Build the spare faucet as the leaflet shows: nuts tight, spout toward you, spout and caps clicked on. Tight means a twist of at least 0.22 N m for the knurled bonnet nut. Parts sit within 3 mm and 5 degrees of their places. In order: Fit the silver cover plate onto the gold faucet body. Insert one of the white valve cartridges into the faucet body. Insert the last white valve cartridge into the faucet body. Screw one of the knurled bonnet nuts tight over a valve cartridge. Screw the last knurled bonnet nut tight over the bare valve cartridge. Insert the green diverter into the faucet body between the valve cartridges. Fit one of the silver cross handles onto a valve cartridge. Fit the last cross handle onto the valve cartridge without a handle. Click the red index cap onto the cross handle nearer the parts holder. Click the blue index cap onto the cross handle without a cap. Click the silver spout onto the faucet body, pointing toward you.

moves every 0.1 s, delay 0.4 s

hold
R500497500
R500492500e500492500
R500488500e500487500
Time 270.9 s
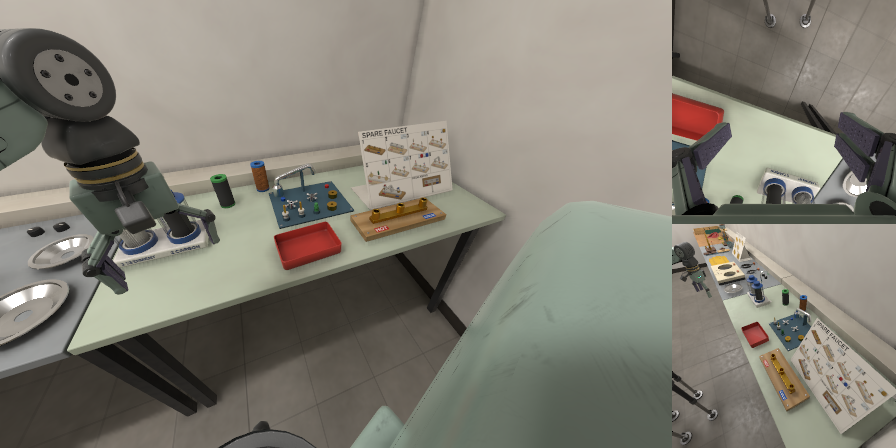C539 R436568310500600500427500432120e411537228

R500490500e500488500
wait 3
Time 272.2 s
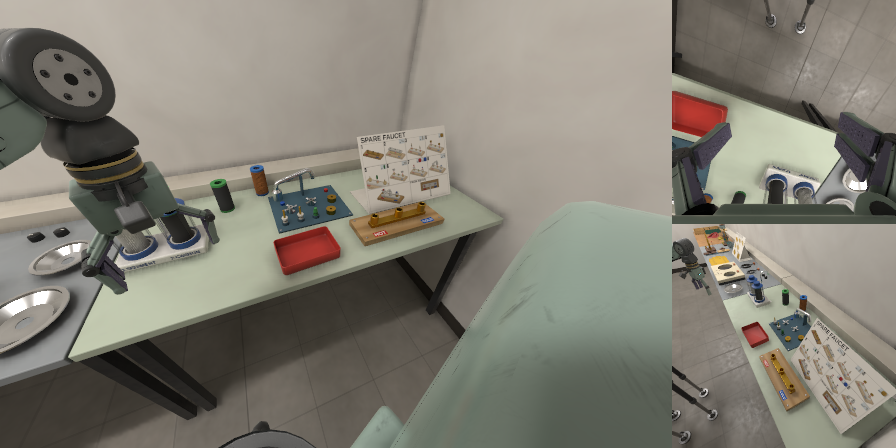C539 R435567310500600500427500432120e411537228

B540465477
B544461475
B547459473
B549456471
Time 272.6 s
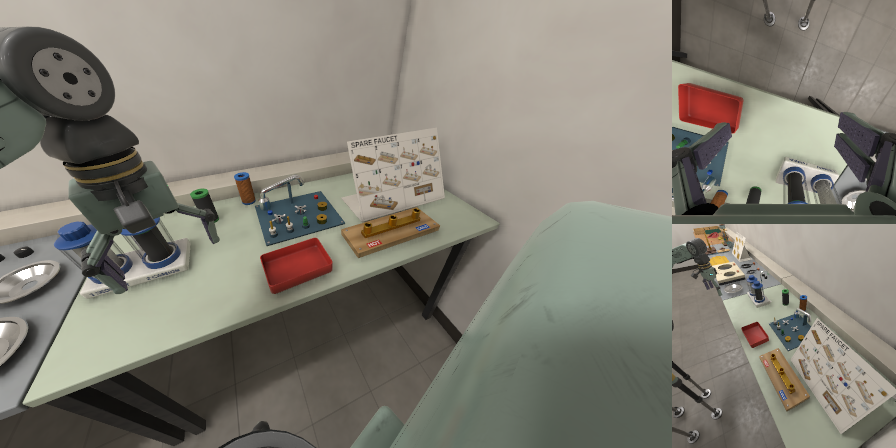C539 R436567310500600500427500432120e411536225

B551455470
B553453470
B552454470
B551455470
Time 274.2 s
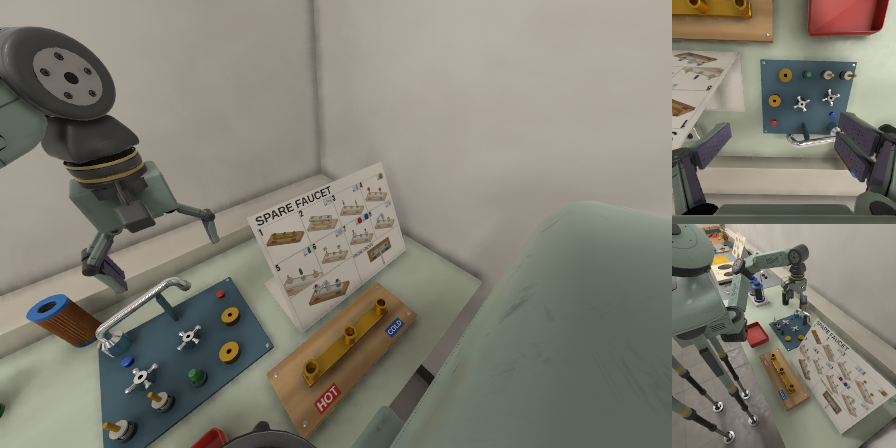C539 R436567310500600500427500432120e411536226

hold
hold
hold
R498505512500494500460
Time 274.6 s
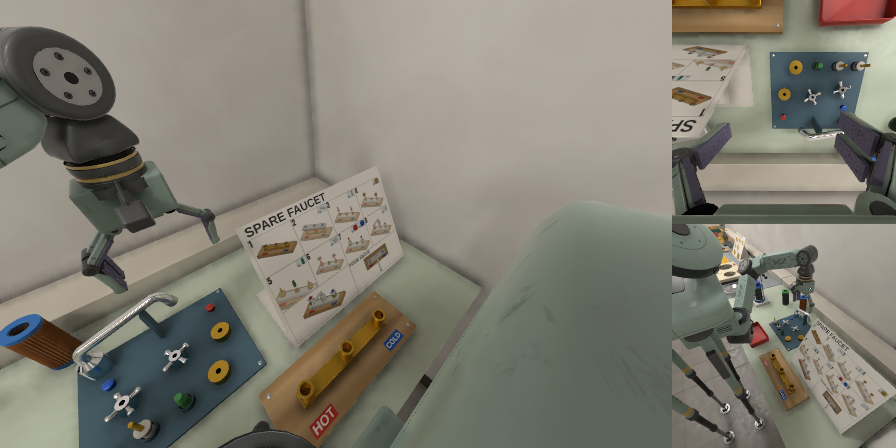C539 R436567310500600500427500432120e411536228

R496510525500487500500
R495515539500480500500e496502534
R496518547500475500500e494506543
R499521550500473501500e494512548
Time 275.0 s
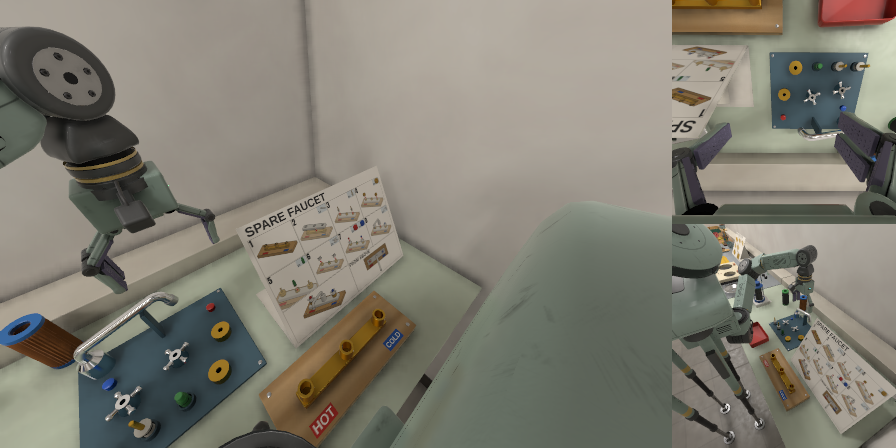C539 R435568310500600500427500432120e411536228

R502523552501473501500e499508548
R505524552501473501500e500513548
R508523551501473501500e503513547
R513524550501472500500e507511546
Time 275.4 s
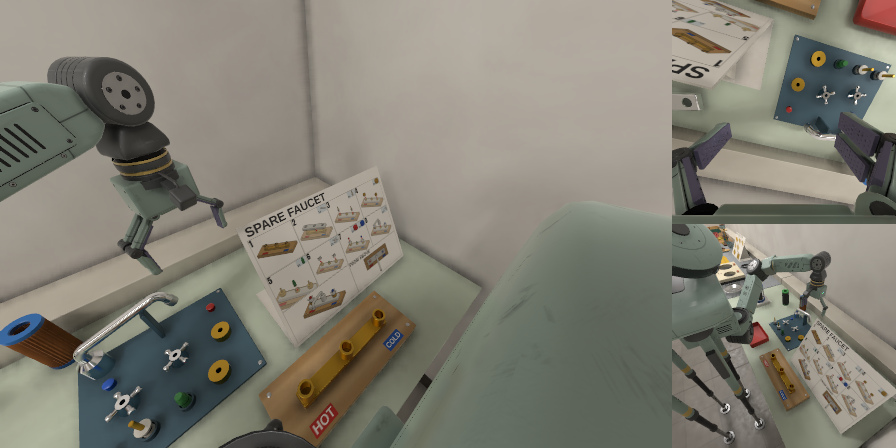C539 R434574327501600499451499413119e410537241

R516524548502473500500
R520524547501472501500
R523524544501473501500
R526525543501473501500e515517543
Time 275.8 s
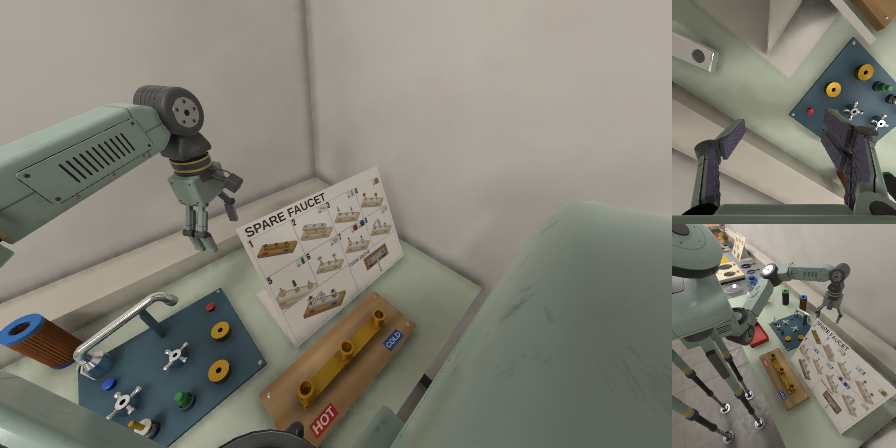C539 R436584348500600499487499401089e410541262

R529525540502473500500e515521542
R533527539501472500500
R535526537501472500500
R538526534501472500500
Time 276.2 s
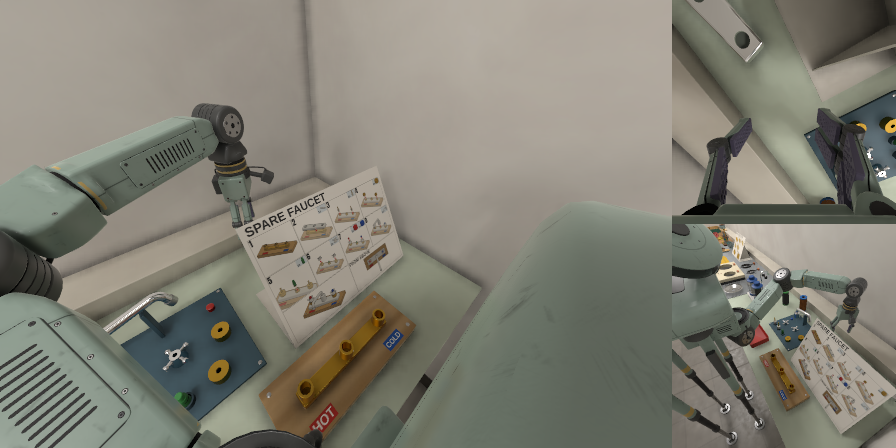C539 R444594367500600499526499403080e417543280

R537526530501474500500
R531525524501477500500
R523522517501482500500
R513514509501490500500
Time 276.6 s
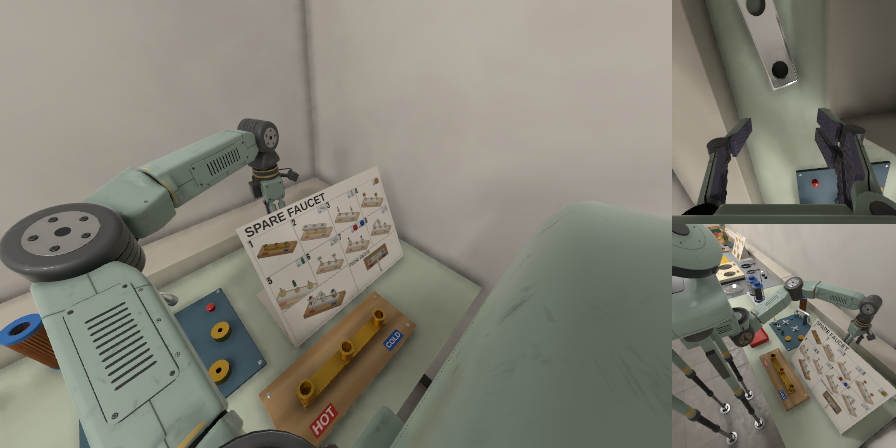C539 R458604383500600499562499421080e425550297

hold
R501500500
hold
hold
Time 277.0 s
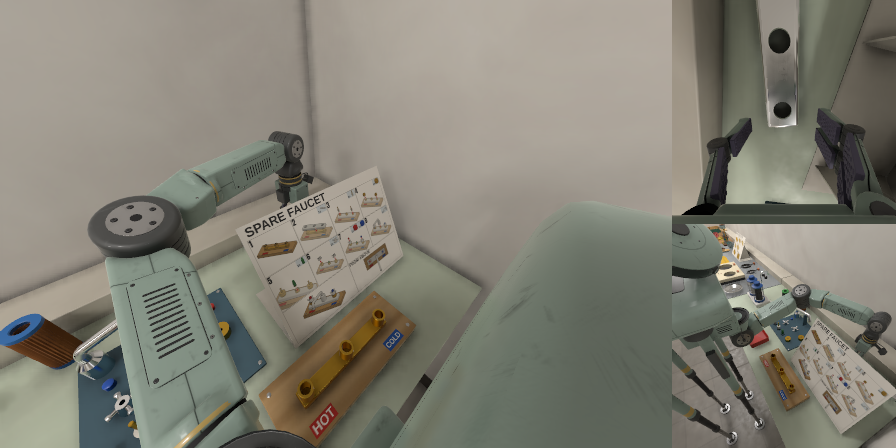C539 R469614392500600499582500443080e434554308

hold
R497505500500499500500
R494512500
R495521500
R498527500
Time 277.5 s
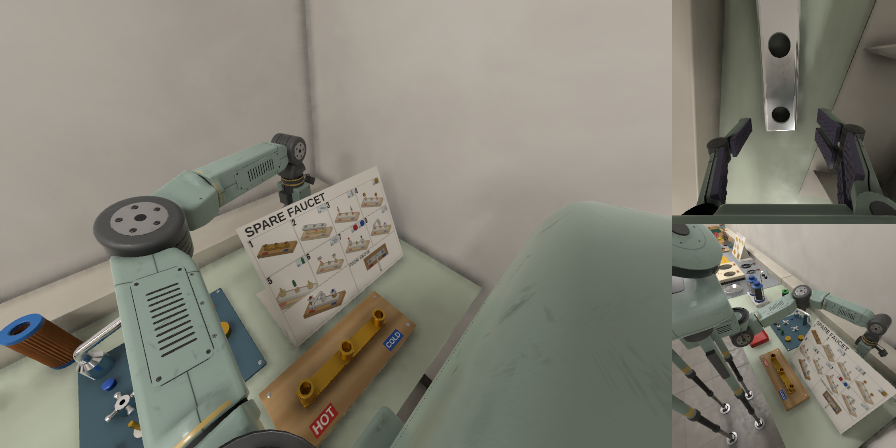C539 R470615392500600500583500444080e435555309

R500527500
R500522500
R500514500
R500509500
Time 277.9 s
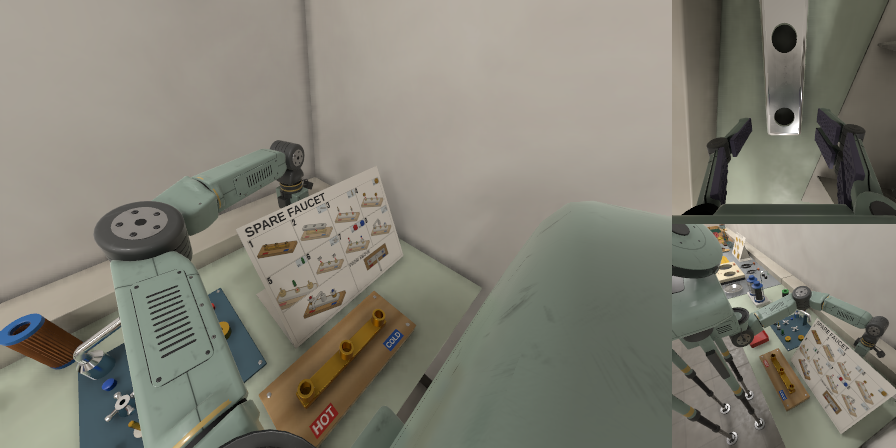C539 R468621392500600500583500444080e433557309

hold
hold
R500500500
hold
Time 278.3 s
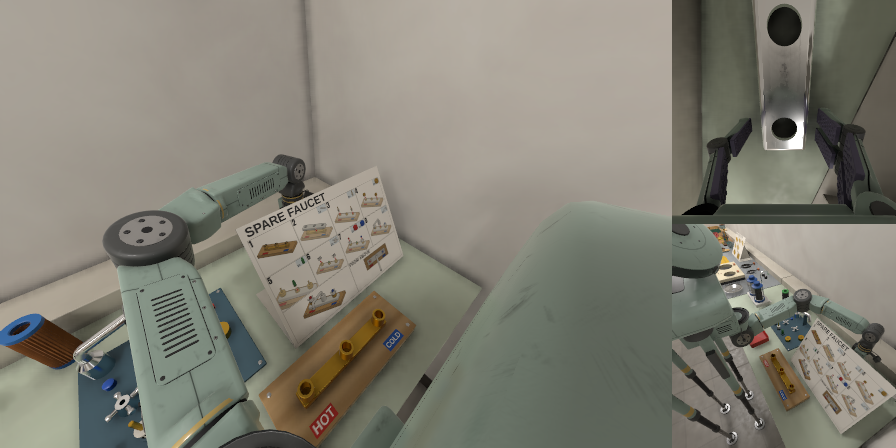C539 R468629392500600500583500444080e432561309

R500500500500500500466
hold
hold
hold
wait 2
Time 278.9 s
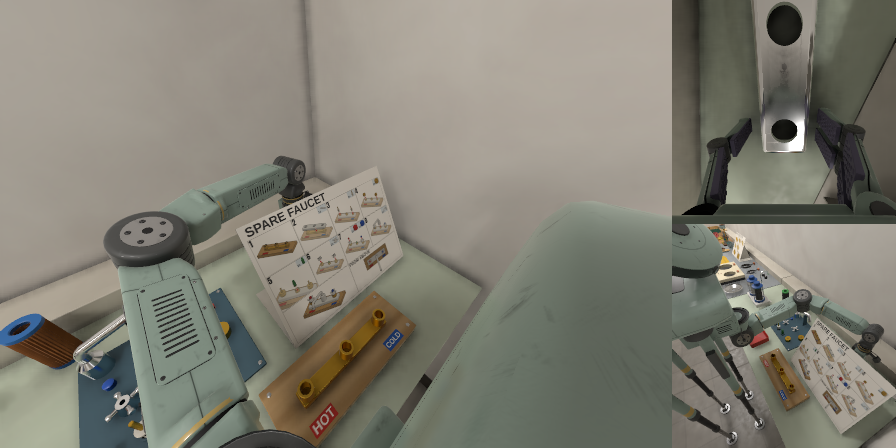C539 R468629392500600500583500444079e432562309

hold
hold
hold
hold
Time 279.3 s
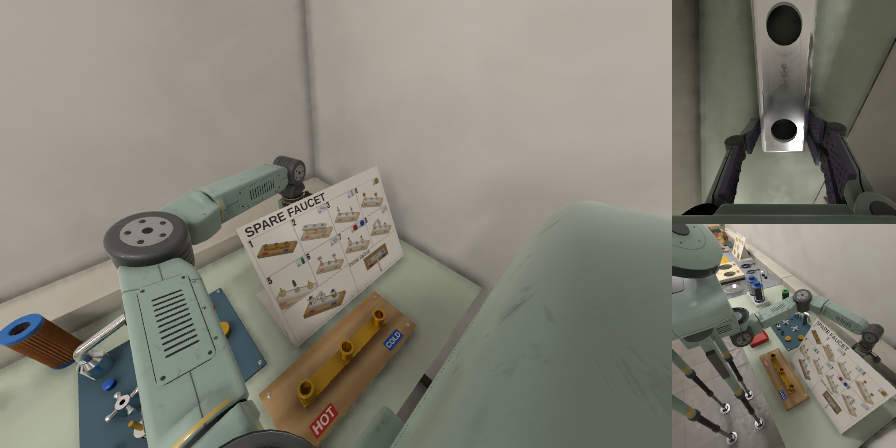C539 R468629392500600500583500444055e432562309

R500498500
R500487500
R500472500
R500456498501502500500
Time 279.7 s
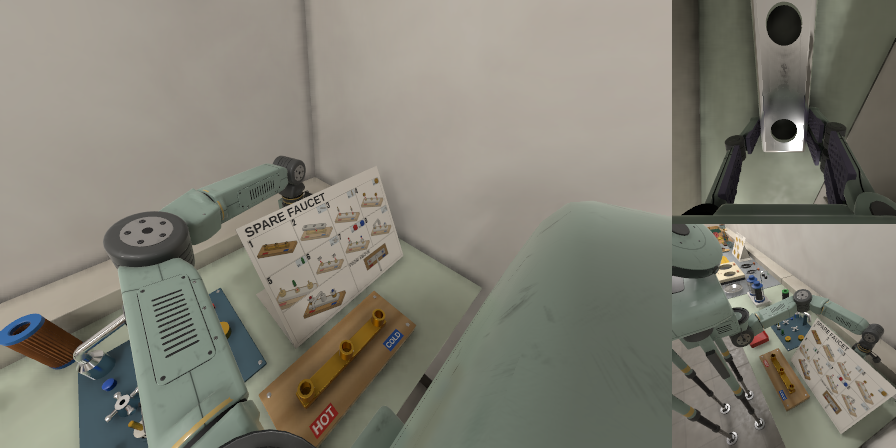C539 R468629392500600500583500444055e432562309

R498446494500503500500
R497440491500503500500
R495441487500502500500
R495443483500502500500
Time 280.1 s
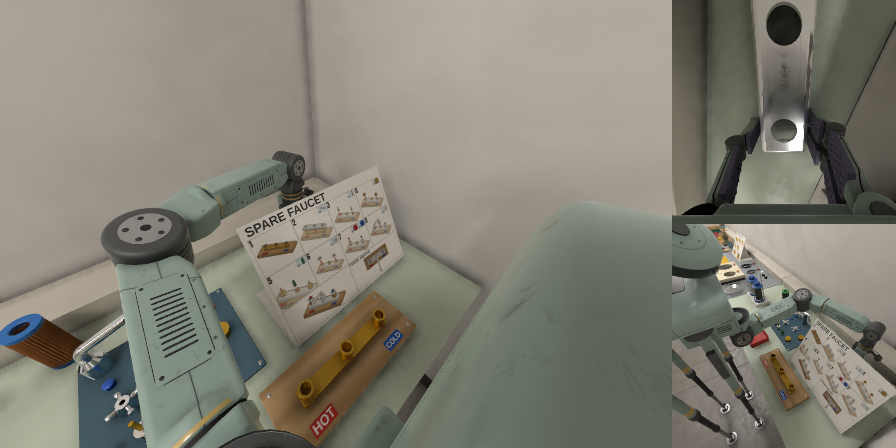C539 R468624392500600500583500444055e433559309

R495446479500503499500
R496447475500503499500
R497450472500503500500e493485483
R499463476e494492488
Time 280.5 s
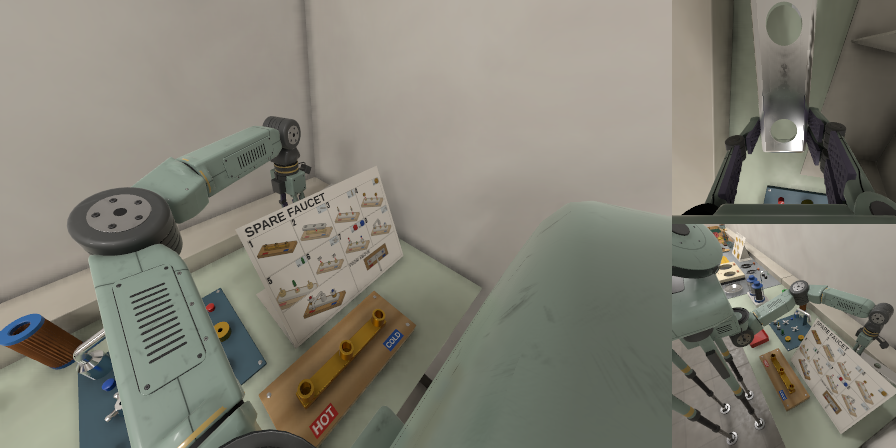C539 R467601388499600500581500441055e434548305

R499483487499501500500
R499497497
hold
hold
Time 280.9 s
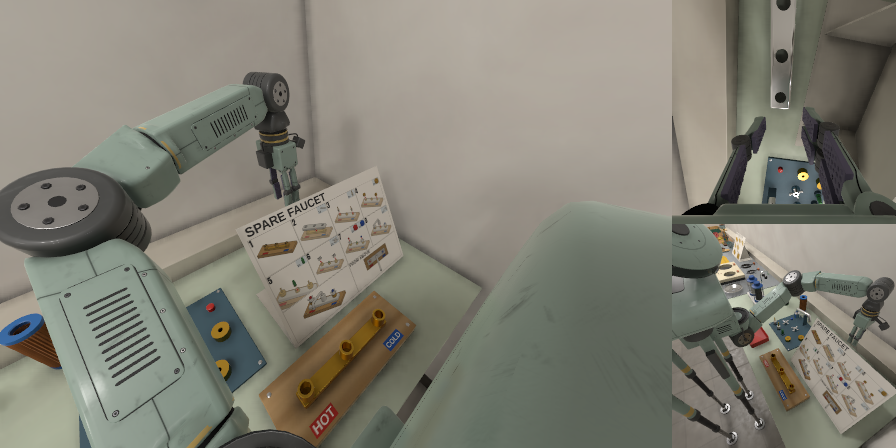C539 R466579378500600501578500438046e431539297

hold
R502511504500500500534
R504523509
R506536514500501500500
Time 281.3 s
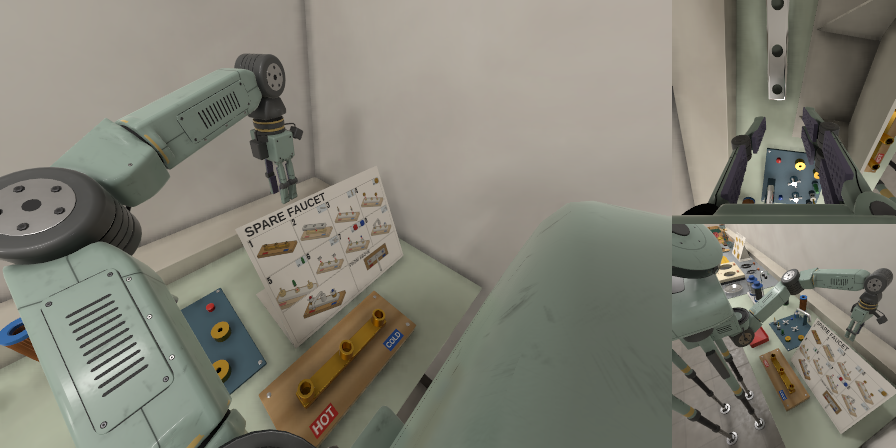C539 R465574375500600500578500437046e431538295

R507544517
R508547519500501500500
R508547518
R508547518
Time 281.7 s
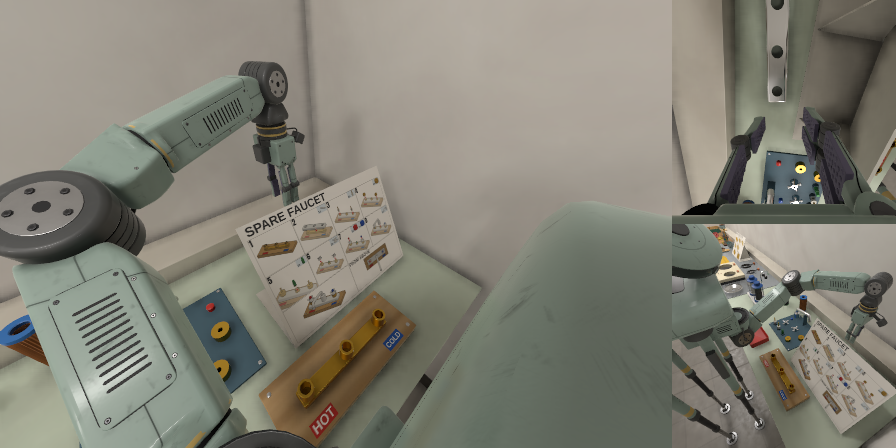C539 R466578377500600500578500437049e430540297

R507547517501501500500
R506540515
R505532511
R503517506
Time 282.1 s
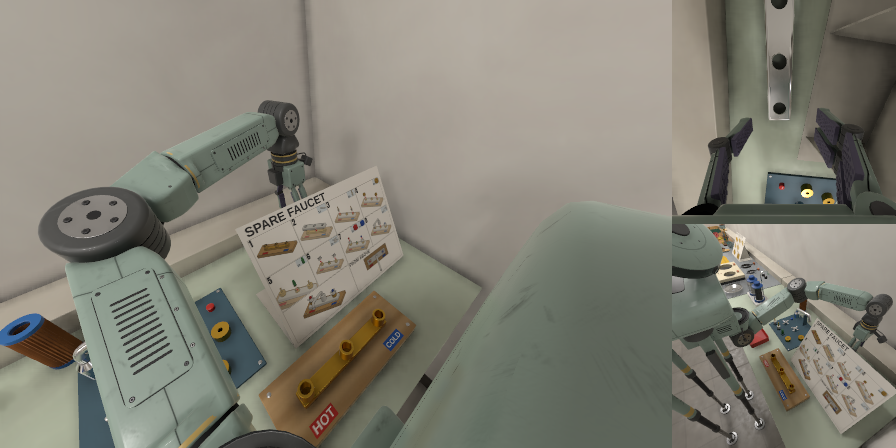C539 R469597384500600499577499436080e431549303

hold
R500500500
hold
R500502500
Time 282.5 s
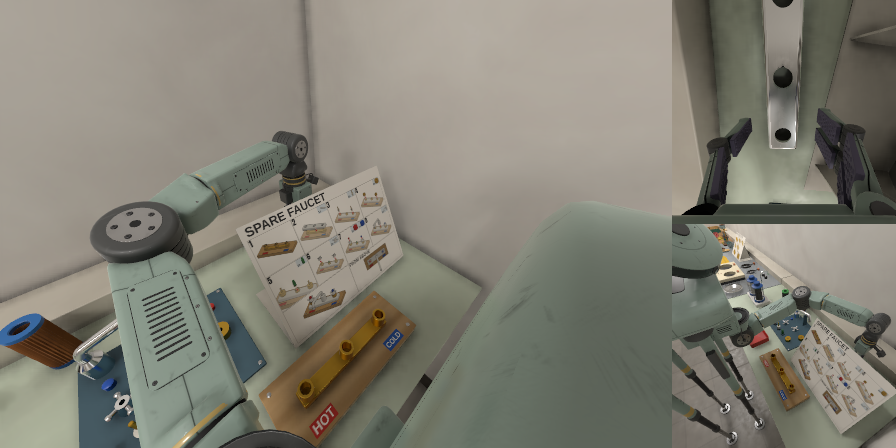C539 R472614390500600500576500435080e433557309

R499516500500501500500
R499529500
R499532500
R500523500
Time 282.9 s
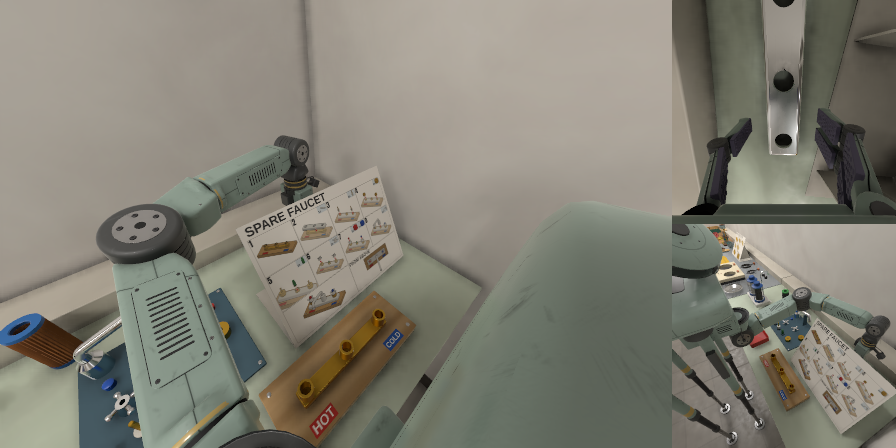C539 R472616391500600500576500435080e433558309

R500514499
R500509500
hold
hold
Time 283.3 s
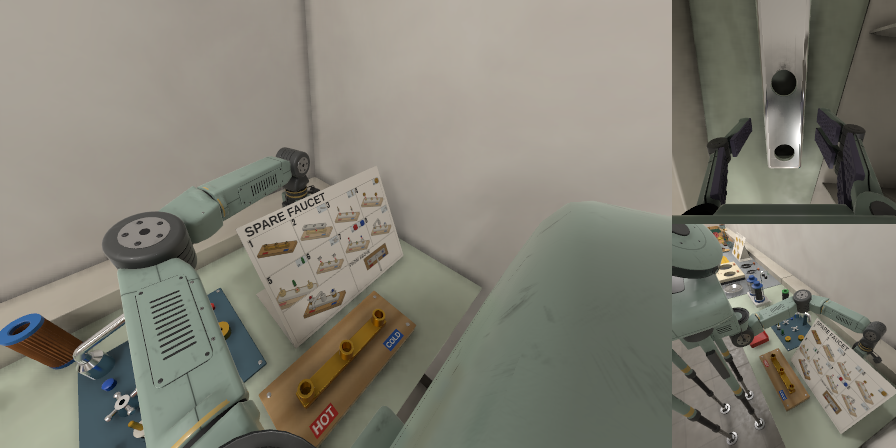C539 R472625391500600500576500435080e432563309

hold
R500500500500500500466
hold
hold
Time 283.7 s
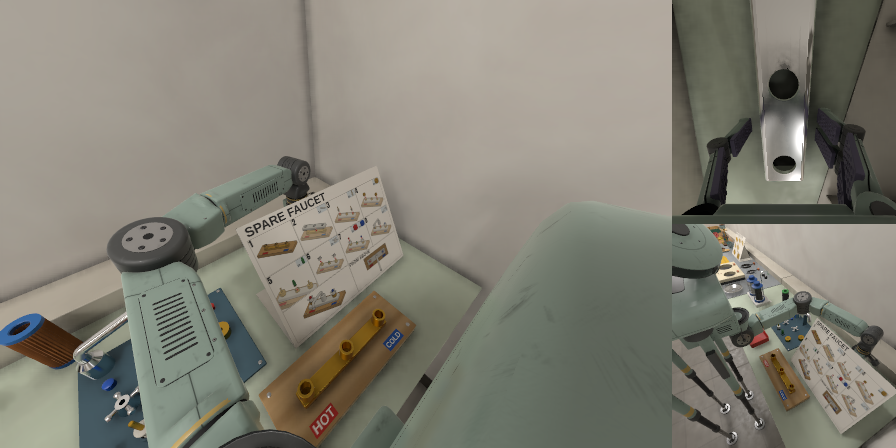C539 R472629391500600500576500435080e432565310

hold
hold
hold
hold
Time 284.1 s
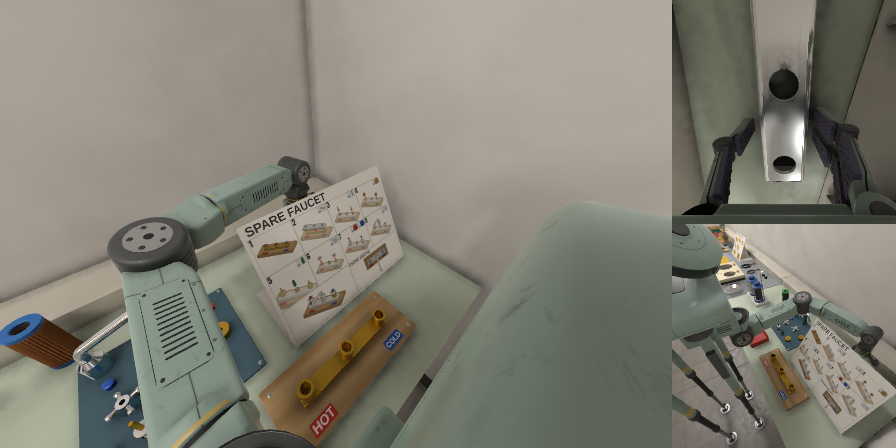C539 R472629391500600500576500435069e432565310

hold
R500498500
R500487500
R500473500
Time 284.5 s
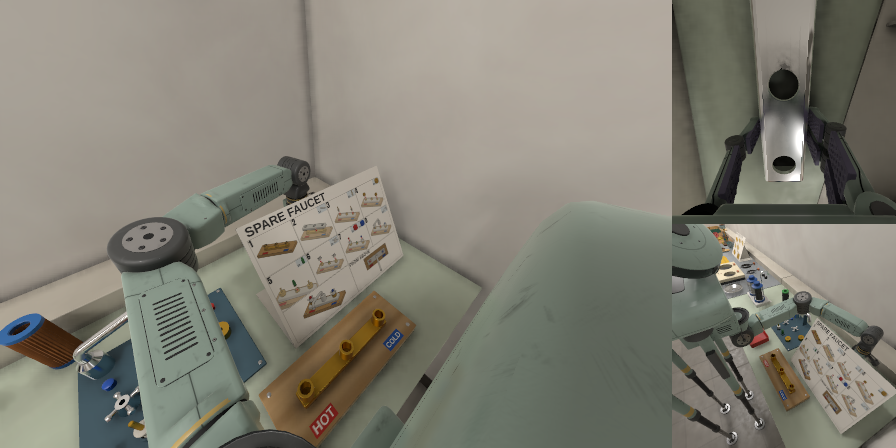C539 R472629391500600500576500435055e432565310

R500458500
R500449500
R500445500
R500443500
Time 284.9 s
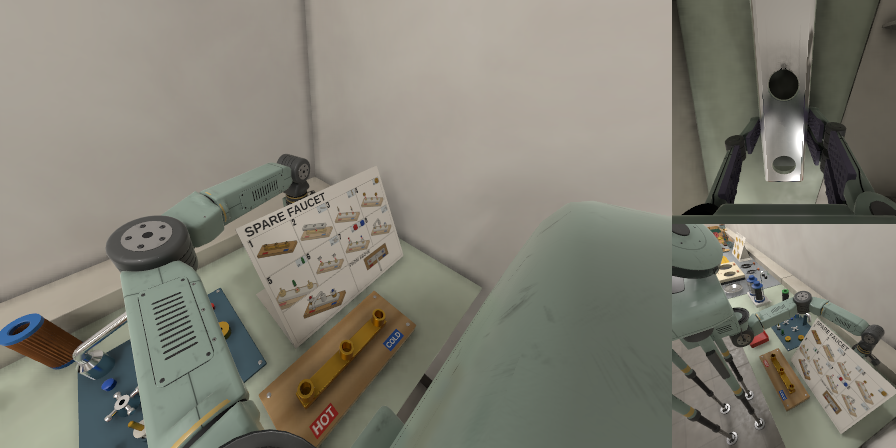C539 R472626391500600500576500435055e432564309

R501445497
R501445495500501500500
R500446490500502500500
R501446484500502500500
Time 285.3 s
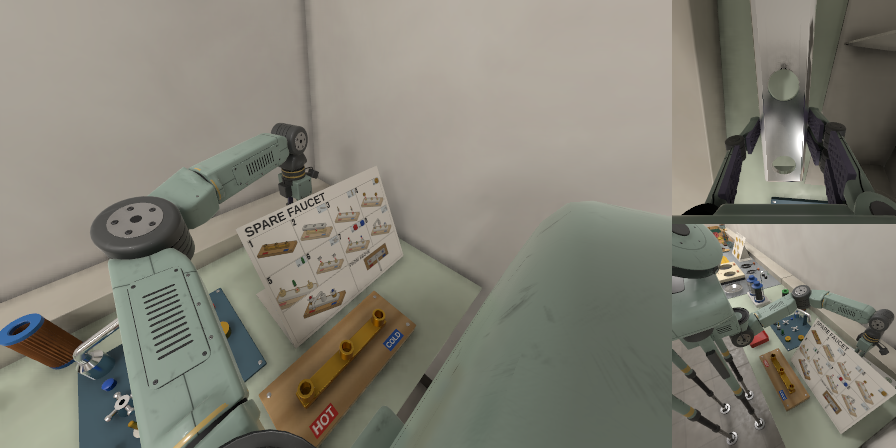C539 R472605391500600500576500434055e434555309

R503451478500502500500
R505453473
R508458467499502500500
R512463463
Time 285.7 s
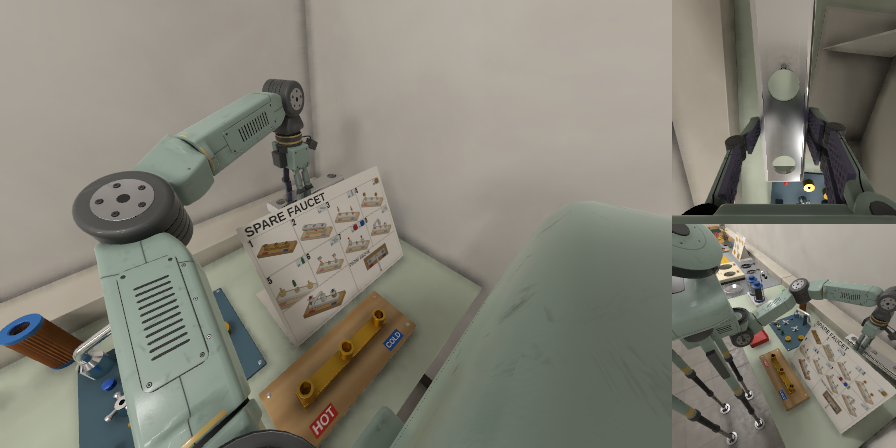C539 R472583388500600500574500433055e438545307

R518470459500501500500
R522476456500502500500e490493484
R525483454e488499487
R526491454499502499500
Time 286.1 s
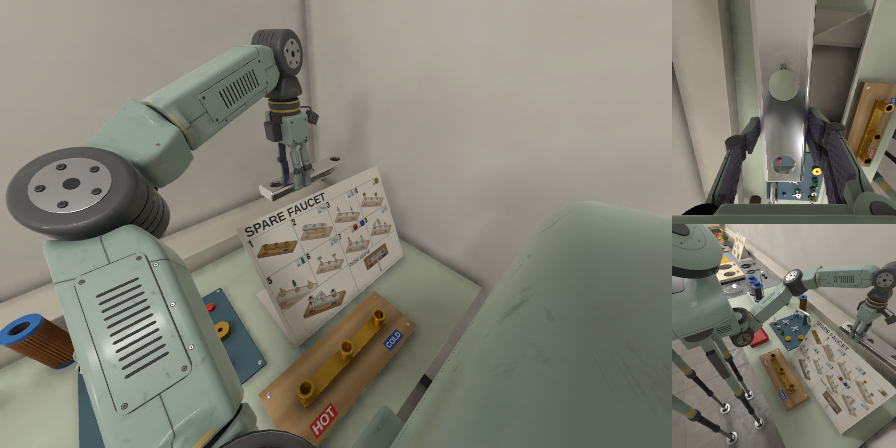C539 R475564376500600500572500431055e438535300

R526501454
R526510454499501499500
R523522458499501499500e484516496
R517532464499502499500e483524502
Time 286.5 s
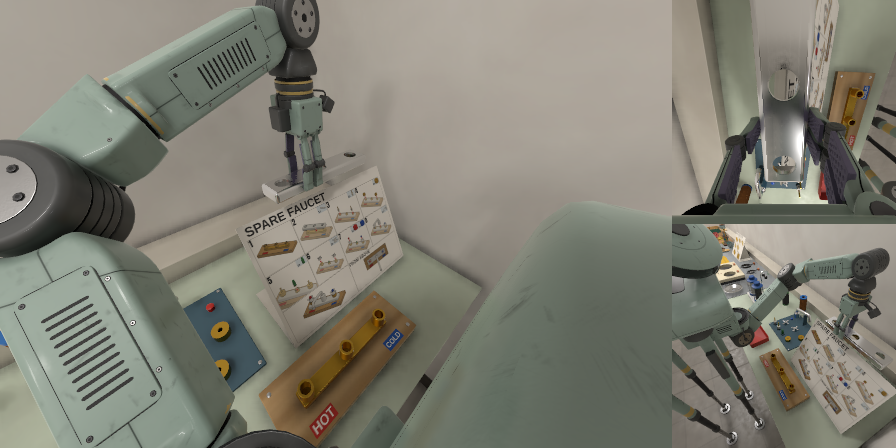C539 R484555357499600501571501429055e434530292

R510536476e484522501
R505532487499501499500e489515500
R503520495
hold
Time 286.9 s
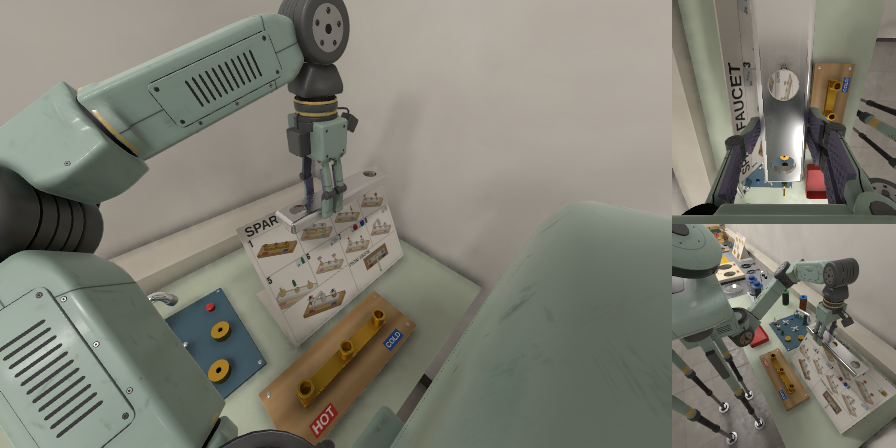C539 R494560339499600501569501428055e429531287

R500500500
hold
hold
B494505500
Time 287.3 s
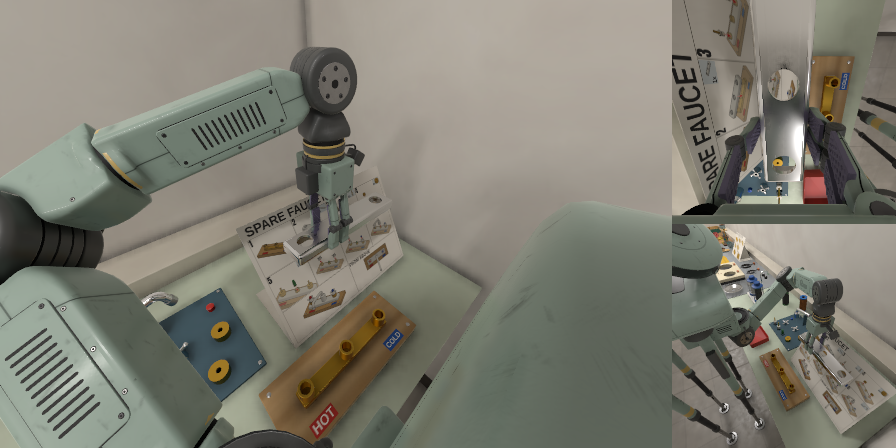C539 R496571334500600500568500427055e424537287

B484513499
B473522499
B464530499
B457535498
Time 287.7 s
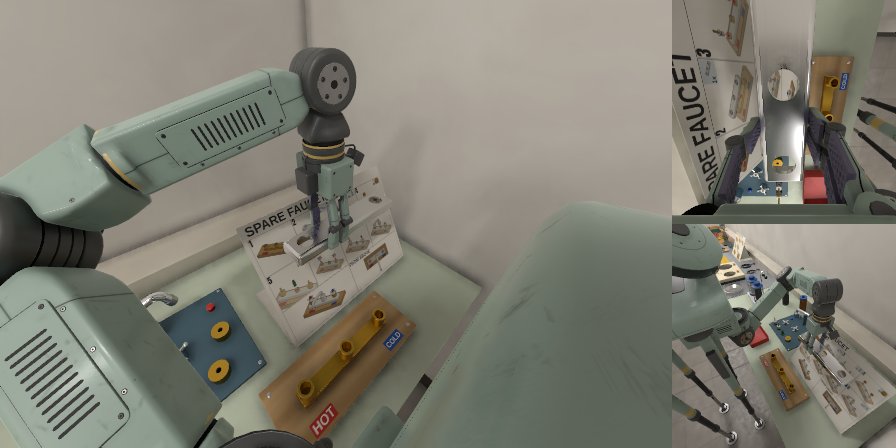C539 R496571334500600500568500427055e424538287

B454538498
B455537498
B459534499
B465529498
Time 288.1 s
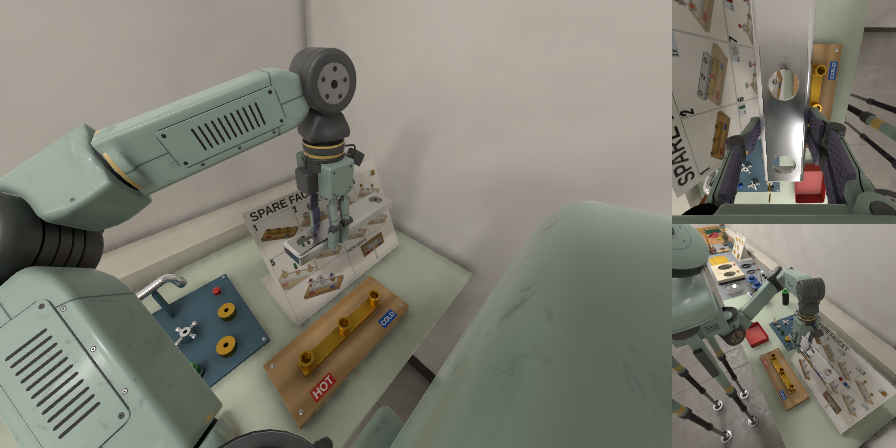C539 R496571334500600499568500427055e424538290

B474521499
B486512499
hold
hold
